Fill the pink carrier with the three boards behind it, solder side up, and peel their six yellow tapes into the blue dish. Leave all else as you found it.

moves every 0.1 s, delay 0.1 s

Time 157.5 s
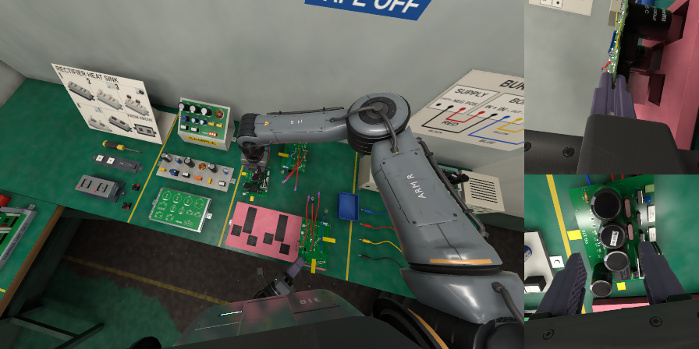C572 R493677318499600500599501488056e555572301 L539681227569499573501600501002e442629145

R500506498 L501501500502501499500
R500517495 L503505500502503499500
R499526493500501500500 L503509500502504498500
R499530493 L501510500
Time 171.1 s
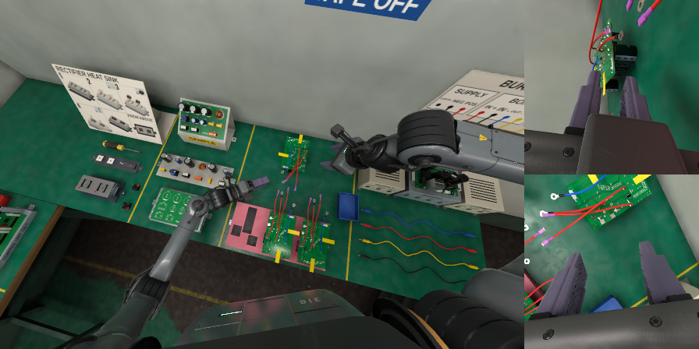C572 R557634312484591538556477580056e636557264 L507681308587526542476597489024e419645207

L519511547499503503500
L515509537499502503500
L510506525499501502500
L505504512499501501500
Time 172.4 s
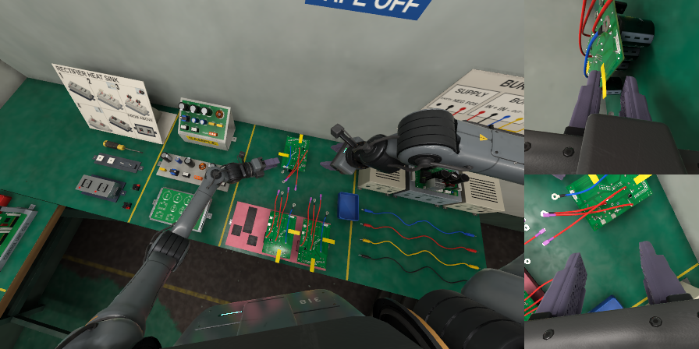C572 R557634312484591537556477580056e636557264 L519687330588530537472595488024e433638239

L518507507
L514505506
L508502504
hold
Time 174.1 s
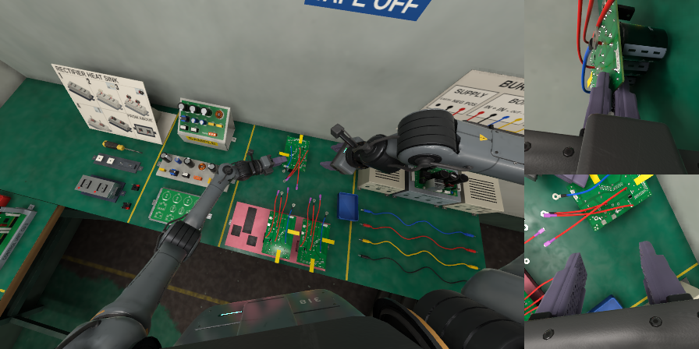C572 R557634312484591537556477580056e636557264 L528688333589527537475596490006e440636245

L497461499503500489500e494507488
L498448499503500488500e495508485
L495439499498499485500
L488443495488499482500
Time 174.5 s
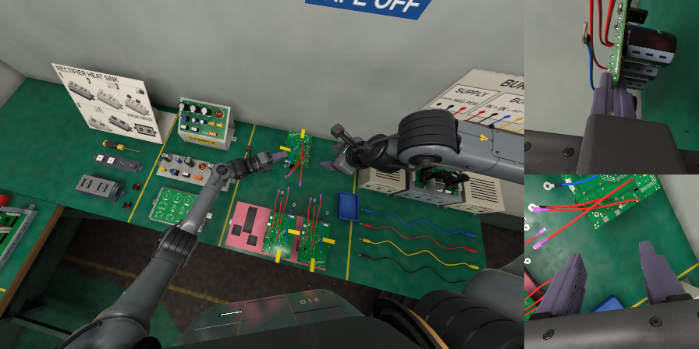C572 R557634312484591537556477580056e636558264 L527670333592510538492599494002e438638240

L478464489475499481500
L471483486465499480500
L468494484460499480500
R498500500 L468496484459499481500
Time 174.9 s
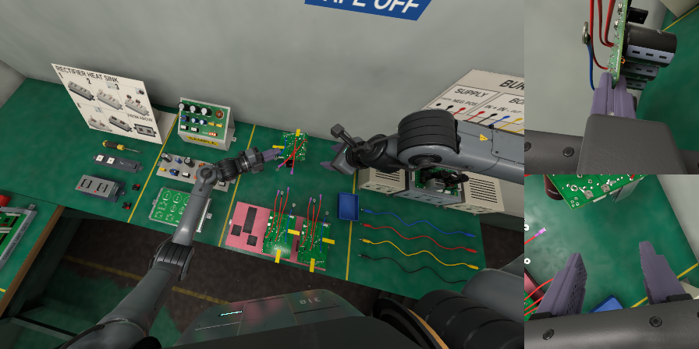C572 R557634312484591537556477580056e636557264 L516657328592501538518586453002e435642231

R485500498 L469497484458500481500e501507480
R470499496 L469498485458500481500
R457498494 L468497485458499481500
R449499493 L468497484458499481500e487502483
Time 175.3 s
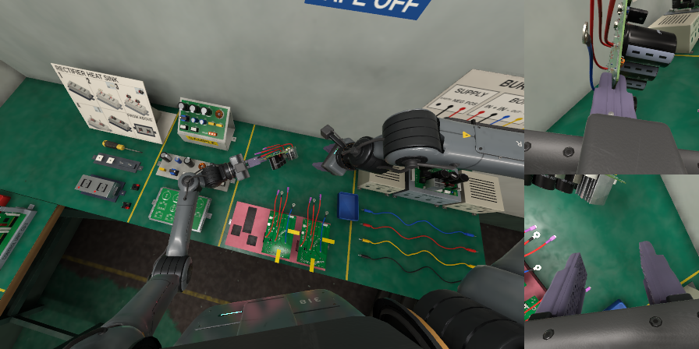C572 R548634311484591537556477580056e631556271 L502656320592501538536533413002e434645222

R445499492e443483546 L468498484459500481500e477499484
R445498492e437478540 L468498485458500481500e471498484
R445498492e433475532 L468498485458500481500e476498484
R445499492e431476525 L469498483458500481500e479497484
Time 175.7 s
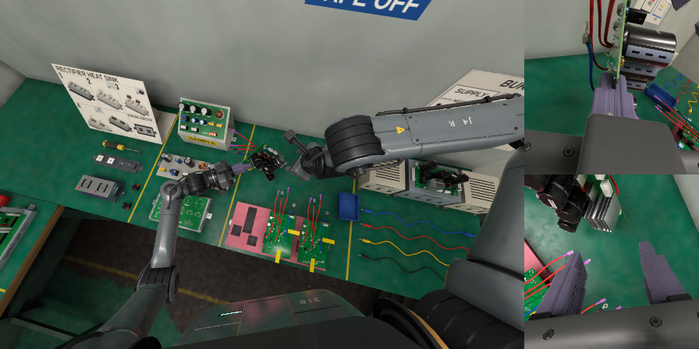C572 R524633307484591538556477580056e607549290 L488655313592501539536465414002e425645214

R446498492e433481518 L470498484460500482500e477495484
R446498491e433480510 L471498486463500484500e475493485
R448498492e438484504 L477498489470500487500e479493489
R453499493e447494501 L485498493479500490500e488496493
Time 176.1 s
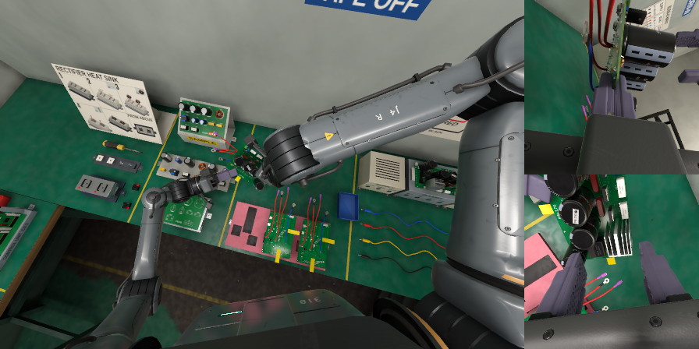C572 R500633303484591538556477580056e577539298 L475655306592501539522416450002e415643207

R463499494 L493499496489500494500
R474499496
R487499498 L501499501501500498500
L501499501501500498500
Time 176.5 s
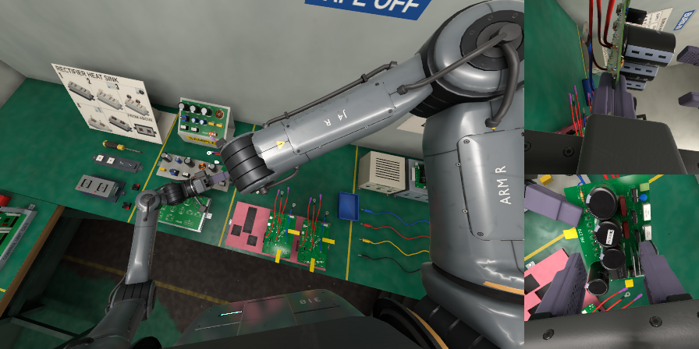C572 R485633301484591537556477580056e559538298 L472655304592501538516409463002e412642205

hold
hold
R501512503
R502525506
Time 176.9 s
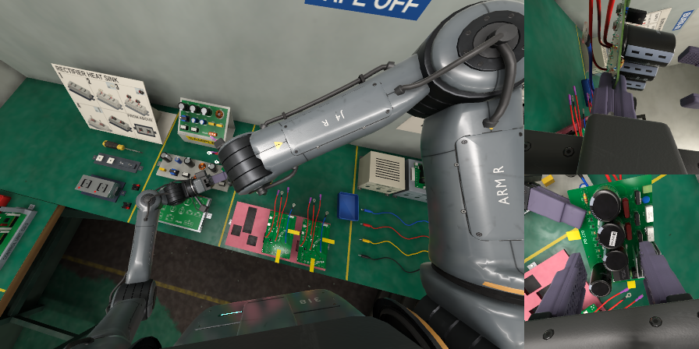C572 R485633301484591537556477580056e558538298 L472655305592500538516409462002e412642205

R501530508
R499528509
R498524508
R498518507
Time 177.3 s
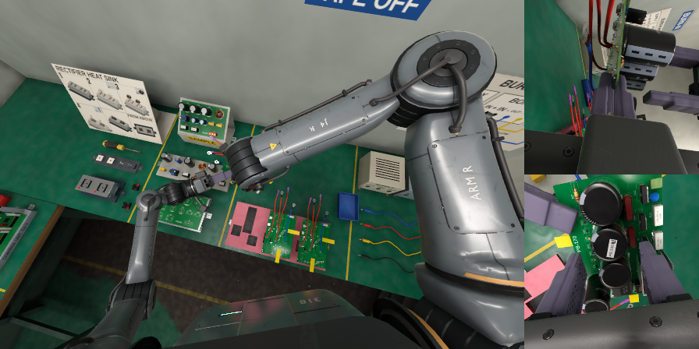C572 R485646304484591537556477580056e557546300 L472655305592500539516409462002e412642205

R499510504
hold
hold
hold
R500499501500501500460
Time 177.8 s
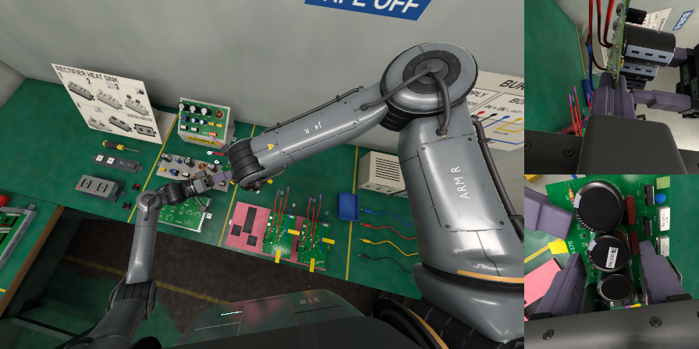C572 R485649306484591537555477580056e557550301 L472655305592500538516409462002e412642205

R500500501500501500460
R500500500500500500460
hold
R500500500500500500460
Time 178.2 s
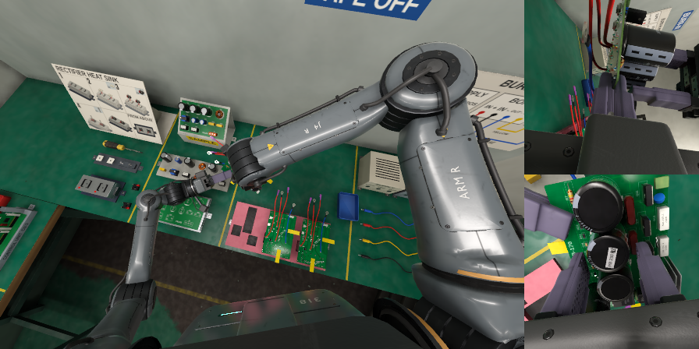C572 R485649306484591537556477580042e557550301 L472655305592500538516409462002e412642205

R500500500500500500465
hold
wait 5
L500499501500500500522
hold
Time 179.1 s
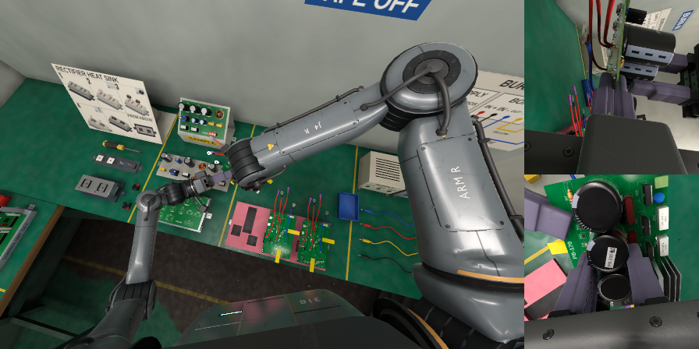C572 R485649306484591538556477579033e557550301 L472655305592500539516409462002e412642205

hold
hold
L500499500500500499500
hold
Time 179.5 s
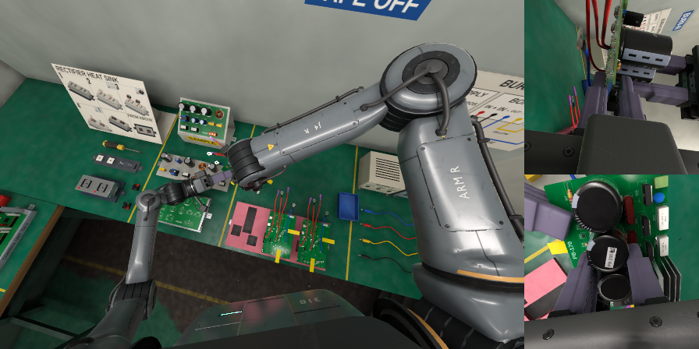C572 R485650305484591537556477580033e557550301 L472654305592500539516409462021e412642205

hold
hold
L492500497
L477500491e481492491
L465500481500497500500e474489475
